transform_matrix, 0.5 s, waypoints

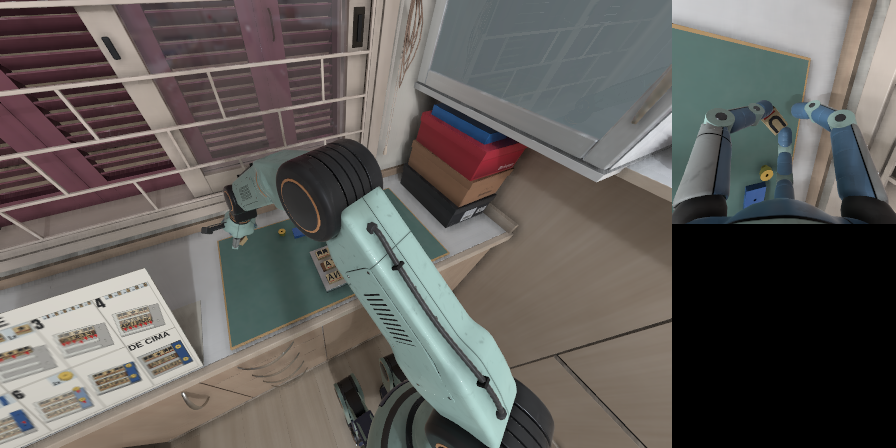R 608 296 94, 37 30 -88, 90 -36 25, 28, tips 0 -24 147, 16 9 145, -21 14 147. Base. Camera 49 179 685, 60 -26 -75, -40 -92 0
matrix: 0.241 0.898 0.368 0.608 0.885 -0.359 0.296 0.296 0.398 0.255 -0.881 0.094; gripper: 0.028; thumb: 0.000 -0.024 0.147; index: 0.016 0.009 0.145; middle: -0.021 0.014 0.147
base: 0.000 0.000 0.000

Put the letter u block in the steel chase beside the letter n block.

matrix: -0.075 0.959 0.275 0.521 0.926 -0.036 0.376 0.179 0.370 0.283 -0.885 0.094; gripper: 0.013; thumb: 0.000 -0.021 0.145; index: 0.017 0.010 0.145; middle: -0.017 0.009 0.145
base: -0.001 0.000 0.000
